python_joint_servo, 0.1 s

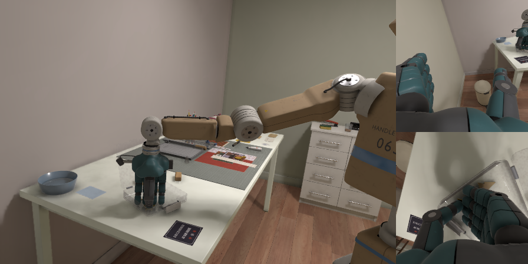R joints 58 35 29 29 -89 93, 665 -483 31, 1 3 -100, -31 -95 -3, 0, tips 0 -10 179, 43 11 183, 14 11 183, -14 11 183, -43 11 183. L joints 9 47 107 98 -33 30, 624 268 260, 77 -63 -10, -64 -73 -24, 156, tips 0 97 180, 43 -93 183, 14 -93 183, -14 -93 183, -43 -93 183. Torso joints 413. Camera 898 347 510, -43 -87 -24, -90 42 7
right.servo_j([1.004, 0.613, 0.513, 0.498, -1.561, 1.616])
right.gripper.move(0.000)
right.move_thumb(0.000, -0.010, 0.179)
right.move_index(0.043, 0.011, 0.183)
right.move_middle(0.014, 0.011, 0.183)
right.move_ring(-0.014, 0.011, 0.183)
right.move_little(-0.043, 0.011, 0.183)
left.servo_j([0.155, 0.821, 1.871, 1.706, -0.568, 0.524])
left.gripper.move(0.156)
left.move_thumb(0.000, 0.097, 0.180)
left.move_index(0.043, -0.093, 0.183)
left.move_middle(0.014, -0.093, 0.183)
left.move_ring(-0.014, -0.093, 0.183)
left.move_little(-0.043, -0.093, 0.183)
torso.move(0.413)

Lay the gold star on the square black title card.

right.servo_j([0.976, 0.630, 0.619, 0.522, -1.629, 1.639])
right.move_thumb(0.000, -0.001, 0.175)
right.move_index(0.043, 0.007, 0.181)
right.move_middle(0.014, 0.007, 0.181)
right.move_ring(-0.014, 0.007, 0.181)
right.move_little(-0.043, 0.007, 0.181)
left.servo_j([0.152, 0.824, 1.875, 1.707, -0.565, 0.525])
